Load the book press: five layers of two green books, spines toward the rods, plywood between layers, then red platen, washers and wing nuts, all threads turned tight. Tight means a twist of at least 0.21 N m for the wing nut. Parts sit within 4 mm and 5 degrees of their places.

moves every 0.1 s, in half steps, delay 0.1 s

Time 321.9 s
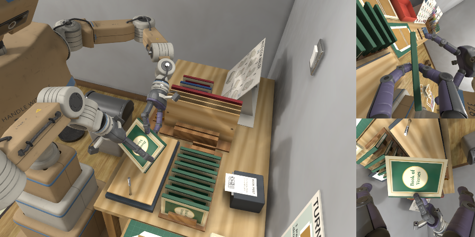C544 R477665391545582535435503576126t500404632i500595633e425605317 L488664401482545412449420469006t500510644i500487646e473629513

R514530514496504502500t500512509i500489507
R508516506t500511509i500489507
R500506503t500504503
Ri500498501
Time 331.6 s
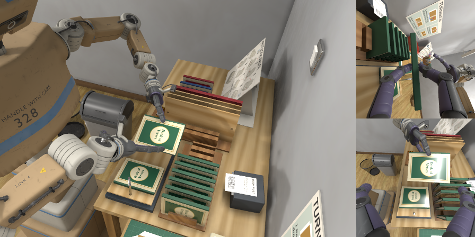C544 R477661389523560576596500471126t500404630i500596633e418626302 L497672422528516405481404478006t500511644i500488646e454638535

R511512547506500499500 L449512523456500511500
R506510531 L463508514468500508500
R501504511 L478502505
Li500541472
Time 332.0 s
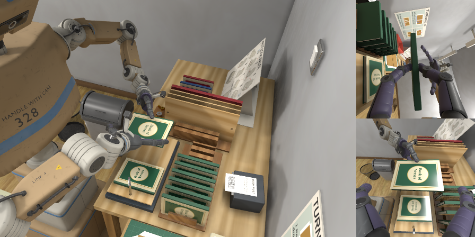C544 R479664398523558578596501471126t500404630i500596633e421631307 L488674427528491404488401505006t500511644i500488646e449647537

hold
L498496499497500500500
hold
hold
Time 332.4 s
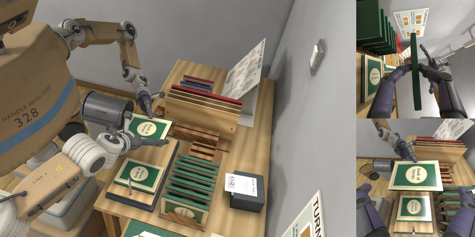C544 R480664398524557578596501471126t500404630i500596633e422631308 L487674427528490404488401507006t500511644i500488646e449648537

hold
hold
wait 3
R500506513495500496500t500499500i500497502
R505514529489502494500t500503502i500492505
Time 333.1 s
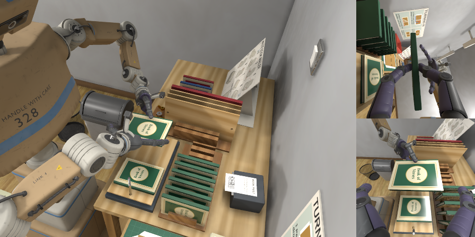C544 R480664398524558578596500471126t500404630i500596633e421631308 L487674427528490404488401507006t500511644i500488646e449648537

R509526550486504492500t500500501i500497502
R510532561485506490500t500501501i500502499
R511534557486504492500
R511530544491502493500t500506505i500492506
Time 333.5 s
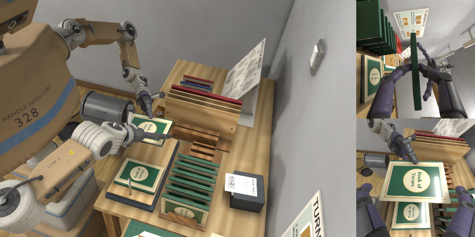C544 R482670409529563572595492469126t500404631i500593635e426631315 L487674427528490404488401507006t500511644i500488646e449648537

R506522528495502496500t500512509i500489507
R503512515t500512509i500490506e508500519
R501502506t500501500
Rt500501500i500488506
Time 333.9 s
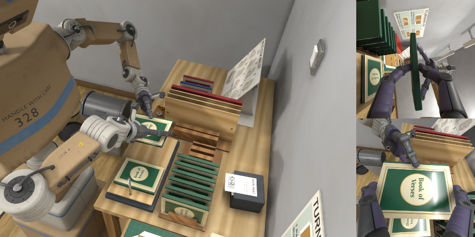C544 R484675414531565569594489468126t500413639i500587639e429632322 L488674427528490404488401507006t500511645i500488646e449648537

R497498500t500507503i500478509 L495496496
Rt500513506i500474510
hold
Rt500514506
hold
Rt500513506
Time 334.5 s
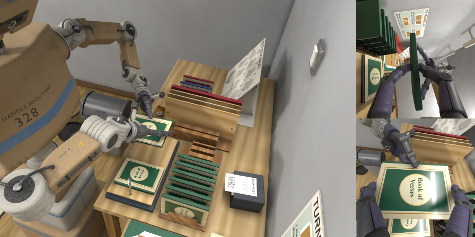C544 R485675414531565569594489468126t500414638i500584641e429632322 L487674427528491404488401506006t500511645i500488646e449648537

L497496498t500480490i500533480
Lt500493497i500512495
L497496498500500500500t500501500i500499500
Lt500503500i500497500
Lt500505500i500496500
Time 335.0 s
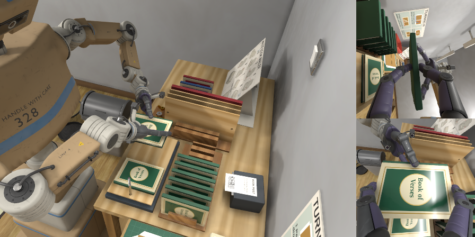C544 R485675414531565569594489468126t500414638i500584641e429632322 L487674427528491404488401506010t500512645i500486646e449648537

Lt500508500i500493500
Li500493500
Lt500505501i500494500
Li500498500
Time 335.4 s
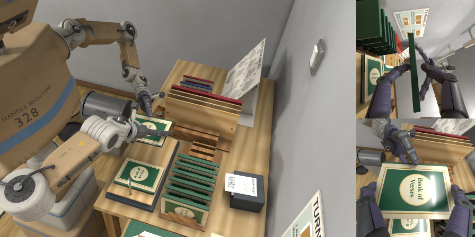C544 R484675415531565569594489468126t500413638i500583641e429632322 L487674427528490404488401507024t500520645i500479646e449648537

L500498503
L503498510i500501500
Rt500514507i500478508 L506496525
L510492536
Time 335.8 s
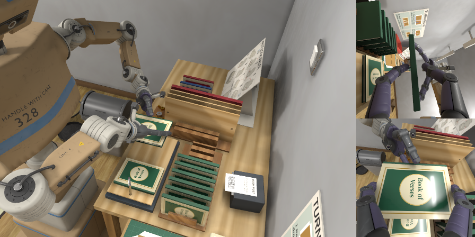C544 R484675415531565569594489468126t500413638i500583641e429632323 L488674428528490404488401507027t500522646i500478646e448648537

R499498502 L515474542
R499502507499500502500 L520456539501498506500t500495500i500504500
R504514521495498506500 L527442534503492522500
R508528535493498512500 L531440529505484542500t500495500i500504500
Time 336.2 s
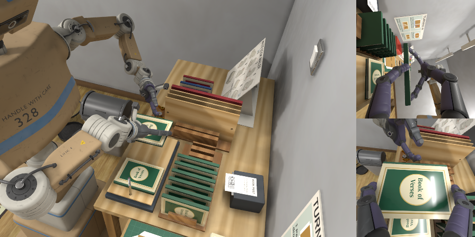C544 R485676416530566569594490468126t500413638i500584641e430632324 L492668437529492405492401506023t500519646i500480646e445642541

R513548546492496514500 L533450529510474564500t500499500i500501500
R511564544490498513500 L533464529514466582500t500494498i500509497
R506578531494498508500 L536470528517462592500t500499500i500502500
R502584514496500505500 L538474530515462594500t500494498i500507498
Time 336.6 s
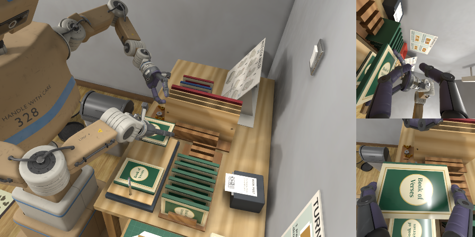C544 R488687425522573565596497471126t500413638i500584641e433632338 L500660443545517413539408502012t500514645i500485645e439629547

R499588502 L539478528512458591500t500502501i500497502
R498588499 L541484532510450587500i500498501
R496578499e492538519 L538494533504436572500t500504501e565496462
R496564499t500515507i500479508 L538504530500424558500
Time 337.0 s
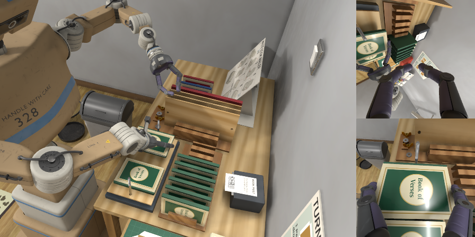C544 R488706426520573565596499471126t500413638i500584641e432641345 L509657450549552430583447518013t500515646i500485646e442625546

R494540498 L536514526497412546500
R497522498e497510510 L535522523496406540500e593482421
Re498502509 L532520520497412533500e588460414
L531516519498420529500e571438413
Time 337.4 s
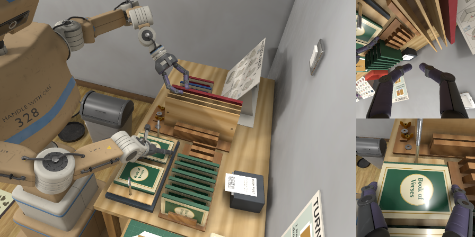C544 R488715426521573565596498471126t500414639i500584640e431646347 L518661457563568462568474568015t500516646i500484646e457623535

L530520516499426524500e555422414
L532530515500430523500e546428409
L531538512501444518500e534450425
L528548504500466513500e524482447
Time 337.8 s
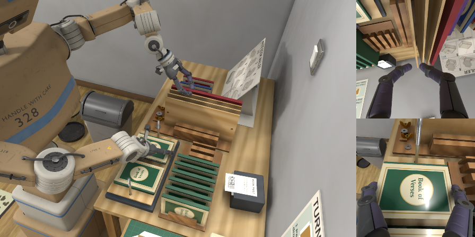C544 R488714426521573565596498471126t500414639i500584640e431646348 L525666462562578493530485594015t500516646i500484646e469609518

R496496499 L520546498501486506500e516498467
L512536497e510504480
L505520497e506504489
L500508497500500500500
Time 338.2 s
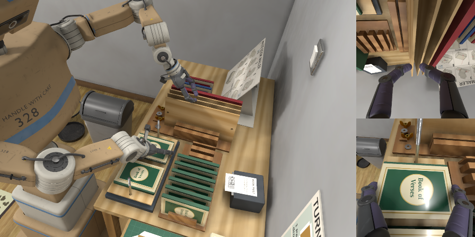C544 R488715426521573565596498471126t500414639i500584640e431646348 L530675462559581499521486597015t500516646i500484646e472607511

hold
hold
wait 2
R497498498501500498500 L501502496
R497502498 L505510494e503500492
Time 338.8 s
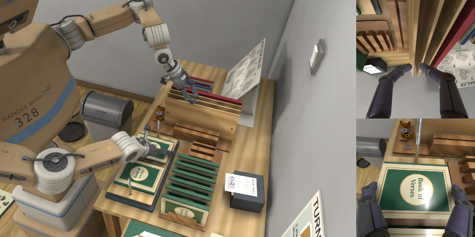C544 R488715426521573565596498471126t500414639i500584640e431646347 L530676462559581499521486597015t500516646i500484646e472607511

R495506496502500497500 L511520493e506500487
R495508496504500498500 L516526492e508506483
R495506496 L519530492
R495502496503500500500t500511505i500484506 L518530494t500495500i500504500
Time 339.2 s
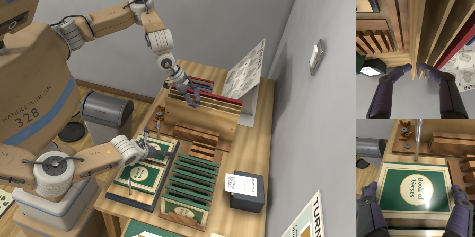C544 R488717425522572566596498471126t500414639i500584640e431648346 L533681460559581499521486597015t500516646i500484646e473607508

Rt500504502i500495503 L512522494500500500500
Rt500499499i500501499 L507516495i500504500
Rt500496497i500503498 L502506497t500495500i500504500
Rt500494496i500504497 Li500504500
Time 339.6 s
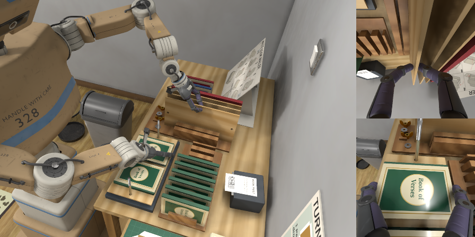C544 R488717425522571567596498471126t500413638i500587639e430649346 L536686459559581499521486597007t500512646i500488646e475610506

Rt500491493i500509493 Lt500495500i500504500
Rt500495496i500507494 Lt500495498i500508497
Ri500505496 Lt500484491i500524486
Ri500501499 Lt500475484i500537474
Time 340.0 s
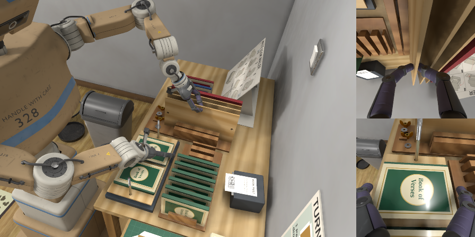C544 R488717425522571567596498471126t500405632i500593634e430649346 L536686459559581499521486597002t500509646i500490647e475611506

Lt500473482i500539471
Li500539472
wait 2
L497494498
L497492498
hold
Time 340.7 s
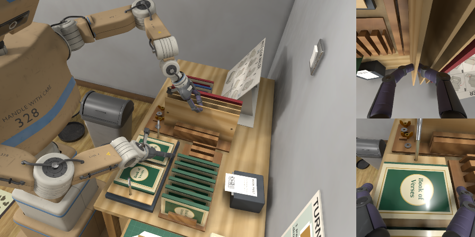C544 R488717425522571567596498471126t500406632i500593634e430649346 L537686459559581499521486597000t500507645i500491645e475611506

hold
hold
R497488498 L497482500497502500500
R495476496 L496466502492506501500
R493456492 L494442501486510504500
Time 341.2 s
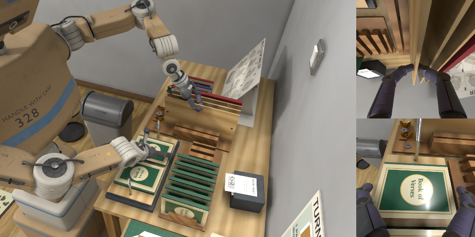C544 R488716425522571567596498471126t500406632i500593634e430649346 L537684459559581497522488597000t500507645i500491645e475610507

R491442485t500498498i500503498 L494422495483512505500
R487426472 L491404485486510504500
R484418459t500498499 L489400476490506503500
R481412447e498454438 L486398466494506501500e493450479
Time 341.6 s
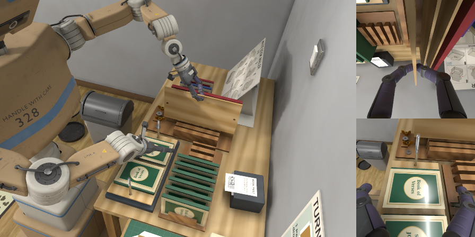C544 R487704421522571566596497471126t500404631i500594633e431644338 L536669458555582485529498596000t500506644i500491645e470606514

R478412437e492450433 L484404459500508500500
R474418429i500502499 L479424453504516495500
R471430421 L472448448509528492500
R470444412 L466472446511540489500
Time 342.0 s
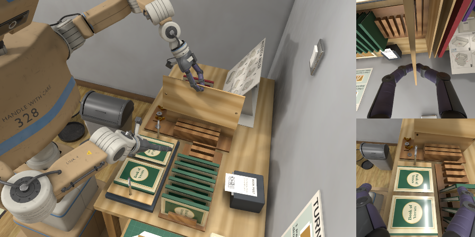C544 R483687408523571567595497470126t500403631i500595633e429635324 L532652449555581480537497593000t500506644i500491645e469596510

R467452403 L466484440513548487500
R465458402e457476425 L464492439513552487500
R465458399502500504500e449474426 L463492438513554487500
R465460396e445474431 L464492439511554486500
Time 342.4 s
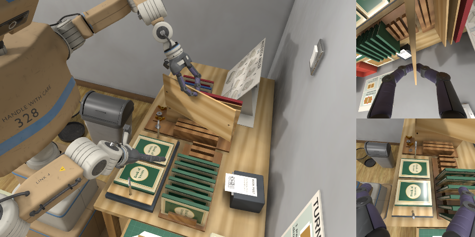C544 R477678389523571567595497470126t500403631i500596632e421631307 L526649437554579469566485574000t500506644i500491645e469594508

R465462399 L466492440511552486500
R465460399 L464492439513554487500
R466460404502498501500 L463494440513554487500
R472468419 L462500448510550480500
